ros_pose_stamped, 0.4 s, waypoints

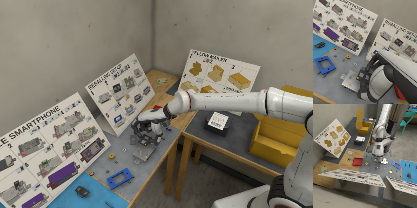R 465 418 65, -13 18 -98, 75 67 2, 22, tips 24 37 155, 24 97 157, 9 64 89, -14 61 79, -31 59 72. Camera -94 544 752, 74 -23 -63, -28 -96 2
pose: {position: {x: 0.4647, y: 0.4181, z: 0.0652}, orientation: {x: -0.405, y: -0.907, z: -0.056, w: 0.096}}
gripper: {position: 0.0224}
thumb: {thumb_x: 0.0238, thumb_y: 0.0368, thumb_z: 0.1547}
index: {index_x: 0.0237, index_y: 0.0972, index_z: 0.1567}
middle: {middle_x: 0.0093, middle_y: 0.0637, middle_z: 0.0889}
ring: {ring_x: -0.0144, ring_y: 0.0610, ring_z: 0.0794}
little: {little_x: -0.0313, little_y: 0.0589, little_z: 0.0722}

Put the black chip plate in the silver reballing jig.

pose: {position: {x: 0.4628, y: 0.4186, z: 0.0652}, orientation: {x: -0.404, y: -0.907, z: -0.058, w: 0.104}}
gripper: {position: 0.0069}
thumb: {thumb_x: 0.0238, thumb_y: 0.0403, thumb_z: 0.1537}
index: {index_x: 0.0247, index_y: 0.0927, index_z: 0.1547}
middle: {middle_x: 0.0093, middle_y: 0.0639, middle_z: 0.0904}
ring: {ring_x: -0.0150, ring_y: 0.0616, ring_z: 0.0795}
little: {little_x: -0.0307, little_y: 0.0589, little_z: 0.0724}
